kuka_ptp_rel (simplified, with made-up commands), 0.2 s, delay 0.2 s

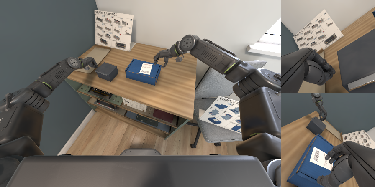R joints 80 41 -77 81 99 -53 -27, 618 -118 961, 8 12 -99, 49 86 14, 40, tips 12 13 105, 18 65 105, 3 65 105, -11 66 102, -24 68 92. L joints 63 45 -66 54 94 -27 -19, 719 344 868, 32 -18 -93, -92 20 -35, 0, tips 10 -39 102, 19 -41 105, 3 -43 106, -11 -42 102, -23 -44 92. Torso joints 680. Base. Head 0 54. Camera 127 1 1340, 58 0 -82, 0 -100 0

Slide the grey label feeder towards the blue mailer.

R: PTP_REL {A1 -0.01, A2 -0.05, A3 0.01, A4 -0.10, A5 0.04, A6 -0.02, A7 -0.07}
R: GRIP(40.2)
L: PTP_REL {A1 0.02, A2 -0.14, A3 0.11, A4 -0.25, A5 0.04, A6 -0.09, A7 -0.20}
